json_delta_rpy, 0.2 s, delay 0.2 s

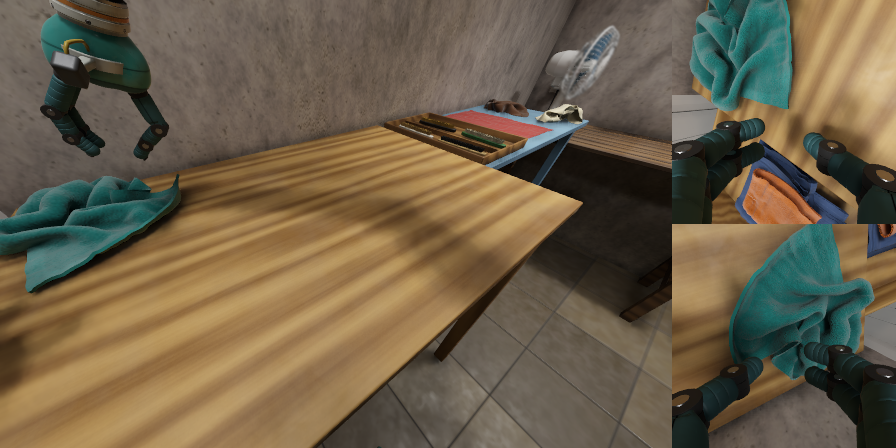R 631 -47 926, 26 30 -92, 33 87 38, 34, tips 0 -26 145, 12 25 147, -12 25 147. L 488 114 919, 52 -6 -85, -84 -18 -51, 32, tips 0 25 146, 12 -24 146, -12 -24 146. Base. Head -43 40. Camera 171 -59 1051, 56 -52 -64, -68 -73 0

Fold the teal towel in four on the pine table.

{"left": {"position": {"x": 0.0, "y": -0.4, "z": -0.1}}, "base": {"forward": 5.7, "left": -16.7, "turn_left": -0.7}}
